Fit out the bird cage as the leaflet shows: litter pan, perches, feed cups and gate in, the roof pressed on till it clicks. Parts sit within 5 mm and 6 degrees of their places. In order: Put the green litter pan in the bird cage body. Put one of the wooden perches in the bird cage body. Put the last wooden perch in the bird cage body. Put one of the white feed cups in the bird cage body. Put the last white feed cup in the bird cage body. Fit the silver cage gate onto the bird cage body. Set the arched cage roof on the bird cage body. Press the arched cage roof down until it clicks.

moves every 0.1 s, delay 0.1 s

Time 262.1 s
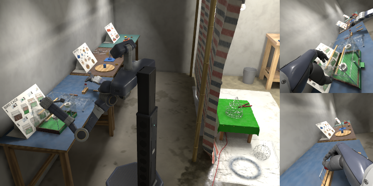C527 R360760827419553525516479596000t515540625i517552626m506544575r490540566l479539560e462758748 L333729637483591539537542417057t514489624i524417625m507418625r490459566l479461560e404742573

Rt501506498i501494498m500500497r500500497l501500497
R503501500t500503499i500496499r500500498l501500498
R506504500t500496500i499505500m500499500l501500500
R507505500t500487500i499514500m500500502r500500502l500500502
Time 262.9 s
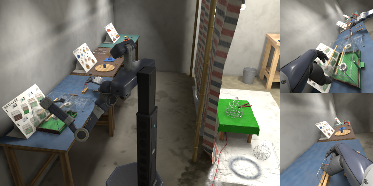C527 R362763827419553525516479596016t515526624i515569626m507544574r491540565l479539559e463759747 L333729637483591539537542417057t514489624i524417625m507418625r490459566l479461560e404742573

R501511499
R500509500
R498508500
R497507500
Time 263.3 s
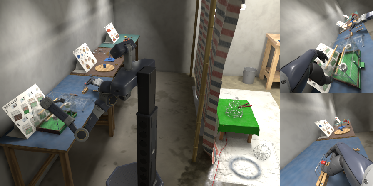C527 R361768827419554525516480597016t515525624i515568625m507544574r490540566l479539559e464760746 L333729637483591539537542417057t514489624i524417625m507418625r490459566l479461560e404742573

R496506501
R497504501
hold
hold
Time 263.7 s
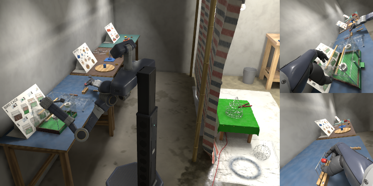C527 R359771827419554525516480597016t515525624i515568625m507544574r491540566l479539559e462759746 L333729637483591539537542417057t514489624i524417625m507418625r490459566l479461560e404742573

hold
Rt500505500i500495500
hold
Rt500505500i500495500
Rt500504500i501495500
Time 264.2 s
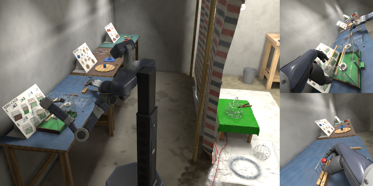C527 R359770827419553525516480597010t515529624i515564625m507544574r491540566l479539559e462759746 L333729637483591539537542417057t514489624i524417625m507418625r490459566l479461560e404742573

Rt500504500i501495500
Rt500504500i501495500
Rt500504500i500495500
Rt500502499i500497499
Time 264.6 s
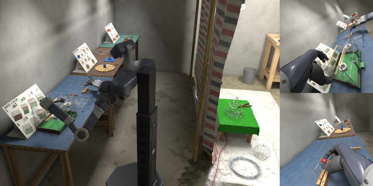C527 R360770827419553525516480597005t515532625i516560626m507544574r491540566l479539559e462759746 L333729637483591539537542417057t514489624i524417625m507418625r490459566l479461560e404742573

Rt500506498i501493497m500500498r500501498l500500499
Rt501509497i502491496m500500497r500500497l500500497
Rm500500497
Rm500500497r500500497l501500497
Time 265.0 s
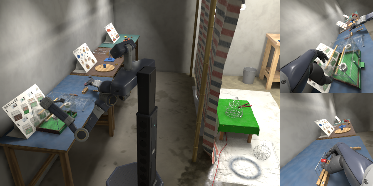C527 R359770827419554525516480597004t515533624i516559625m507544572r491540563l479539557e462759746 L333729637483591539537542417057t514489624i524417625m507418625r490459566l479461560e404742573

Rm500500497r500500497l501501498
Rm500500497l501501498
Rm500500497r499500497l500500498
hold
Rm500500497r500501497l500500498
R501497500
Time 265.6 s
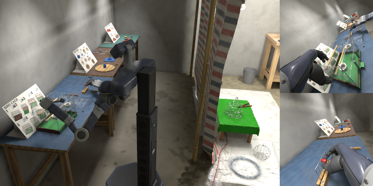C527 R359770827419554525516480597004t515533624i516559625m507544567r490540559l479540554e462759746 L333729637483591539537542417057t514489624i524417625m507418625r490459566l479461560e404742573

R501494500t501509498i501492498m500500497l500501498
R501492500
R501491500m500501498r499501499l500501499
R501489500
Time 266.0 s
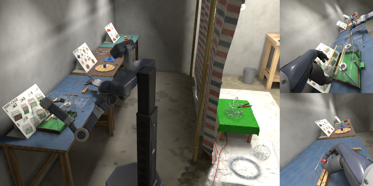C527 R359769827419554525516480597004t515533624i516559625m507544564r491541557l479541552e462759746 L333729637483591539537542417057t514489624i524417625m507418625r490459566l479461560e404742573

R502485500
R502483500i501491497r500502499
R501486500
R501490500
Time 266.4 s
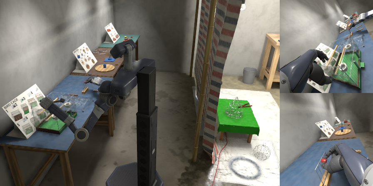C527 R360762827419553525516480597004t515533624i516559625m507545563r490543556l478541551e462758747 L333729637483591539537542417057t514489624i524417625m507418625r490459566l479461560e404742573

R501495500
hold
hold
R507493493501503501500
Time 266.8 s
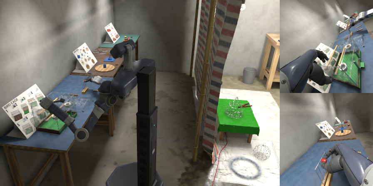C527 R359760827419554525516480597004t515533624i516559625m507545563r490543556l478541551e461758748 L333729637483591539537542417057t514489624i524417625m507418625r490459566l479461560e404742573

R513486484501507501500
R519479475500510501500e505509486
R522475469501512501500
R525473466501513501500
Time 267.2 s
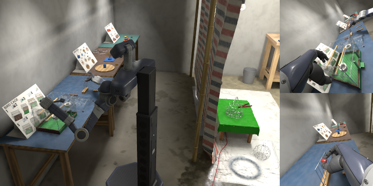C527 R364755821421552532525479595004t515533624i516559625m507545563r490543556l478541551e463761743 L333729637483591539537542417057t514489624i524417625m507418625r490459566l479461560e404742573

R525472466501513501500
R523473468501513501500
R521476472500512501500
R516483479500508501500
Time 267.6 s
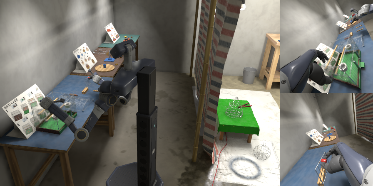C527 R375743807428551548543478588004t515533624i516559625m507545563r490543556l478541551e464764736 L333729637483591539537542417057t514489624i524417625m507418625r490459566l479461560e404742573

R510489486500505500500
R505494493500503500500
hold
hold
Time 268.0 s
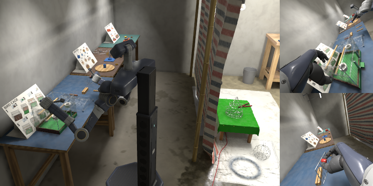C527 R380738800433550554551478583004t515533624i516559625m507545563r490543556l478541551e463764734 L333729637483591539537542417057t514489624i524417625m507418625r490459566l479461560e404742573

hold
hold
B497504502
B492511505
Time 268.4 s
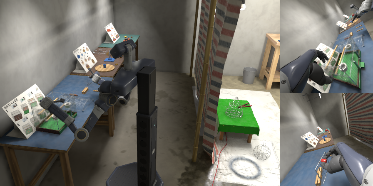C527 R380738800433550554551478583004t515533624i516559625m507545563r490543556l478541551e463764734 L333729637483591539537542417057t514489624i524417625m507418625r490459566l479461560e404742573

R502498498 B487519508
B482527511
B477534514
B472540517
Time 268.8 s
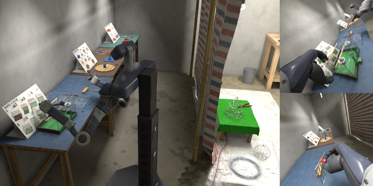C527 R378738787431550552549479585004t515533624i516559625m507545563r490543556l478541551e463764724 L336728621482591538539542418057t514489624i524417625m507418625r490459566l479461560e408742562

B468544519
B466548520
B464552522
B462554523
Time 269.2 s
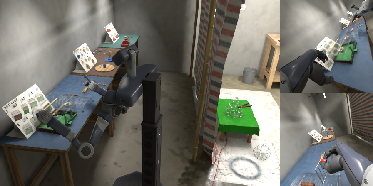C527 R376738751428550548543478588004t515533624i516559625m507545563r490543556l478541551e464764692 L345728583479591537545542421057t514489624i524417625m507418625r490459566l479461560e422742526

B461555524
B461555524
B461554523
B463551522
